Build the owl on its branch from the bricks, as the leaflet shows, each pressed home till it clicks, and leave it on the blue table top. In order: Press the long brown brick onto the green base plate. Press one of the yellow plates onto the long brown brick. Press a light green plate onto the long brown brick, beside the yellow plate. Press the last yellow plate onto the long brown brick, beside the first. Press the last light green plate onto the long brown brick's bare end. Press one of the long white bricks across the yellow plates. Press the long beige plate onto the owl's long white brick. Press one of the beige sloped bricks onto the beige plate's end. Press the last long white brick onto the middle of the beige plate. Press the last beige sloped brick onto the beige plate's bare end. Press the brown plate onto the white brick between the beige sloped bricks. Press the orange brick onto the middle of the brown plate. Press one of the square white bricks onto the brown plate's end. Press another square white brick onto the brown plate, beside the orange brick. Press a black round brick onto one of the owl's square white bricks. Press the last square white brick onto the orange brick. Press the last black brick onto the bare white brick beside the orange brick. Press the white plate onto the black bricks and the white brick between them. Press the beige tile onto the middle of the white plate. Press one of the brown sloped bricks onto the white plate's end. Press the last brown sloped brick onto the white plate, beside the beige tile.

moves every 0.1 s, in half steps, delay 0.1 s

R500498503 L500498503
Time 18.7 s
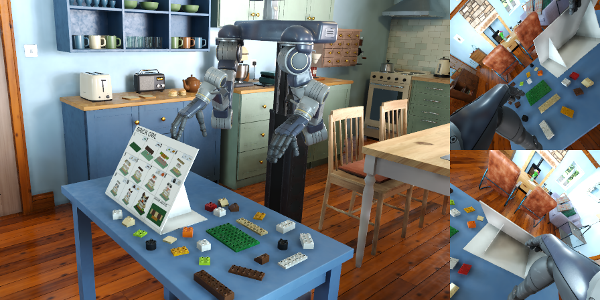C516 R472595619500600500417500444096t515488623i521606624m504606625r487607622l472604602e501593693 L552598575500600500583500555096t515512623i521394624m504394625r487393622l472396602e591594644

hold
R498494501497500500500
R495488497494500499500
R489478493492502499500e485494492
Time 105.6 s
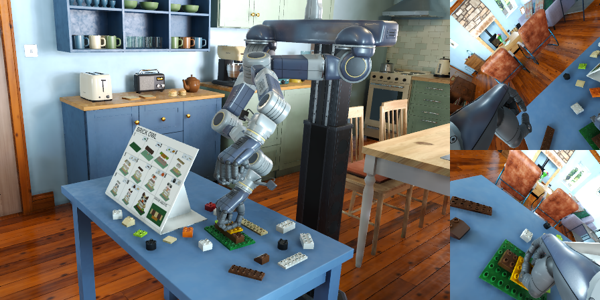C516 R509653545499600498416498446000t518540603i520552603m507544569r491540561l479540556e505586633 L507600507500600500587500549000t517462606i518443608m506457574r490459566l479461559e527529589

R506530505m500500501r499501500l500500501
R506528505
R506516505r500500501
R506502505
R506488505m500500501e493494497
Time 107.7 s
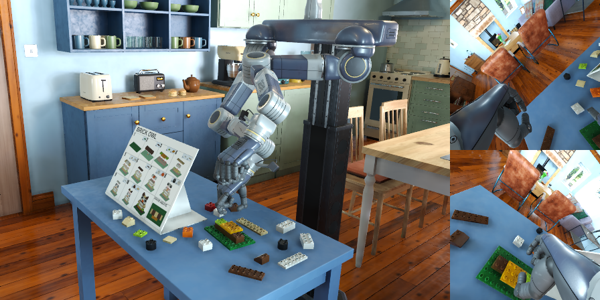C516 R510639546500600500416500446024t516520606i516574608m506544574r490540566l479539559e502585634 L507600506500600500587500549000t517462606i518443608m506457574r490459566l479461559e527529590

R501500502500500500500
hold
B500499505
B499496513
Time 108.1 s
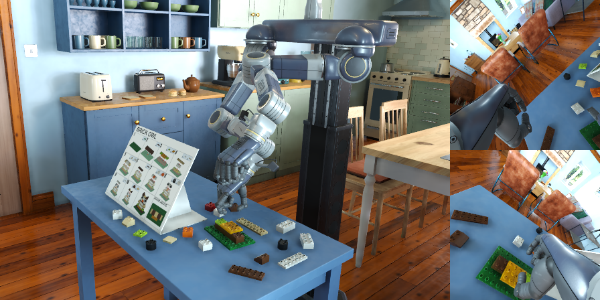C516 R510639546500600500416500446024t516520606i516574608m506544574r490540566l479539559e502585634 L507600506500600500587500549000t517462606i518443608m506457574r490459566l479461559e527529590

B499493523
B499491532
B498488540
B498486548
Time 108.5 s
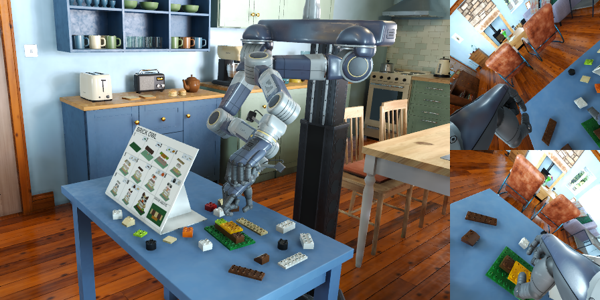C516 R515639543500600500420500440024t516520606i516574608m506544574r490540566l479539559e501585631 L516600503500600500583500556000t517462606i518443608m506457574r490459566l479461559e529529588

B498484555
B498482562
B498480568
B498479572
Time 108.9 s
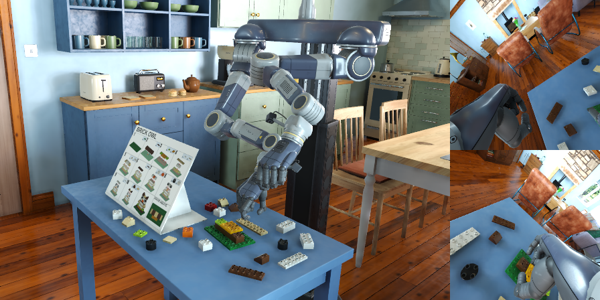C516 R528639539500600500432500427024t516520606i516574608m506544574r490540566l479539559e499585623 L535600499500600500572500570000t517462606i518443608m506457574r490459566l479461559e533529586

B498478575
B497478578
B497477580
B498477581
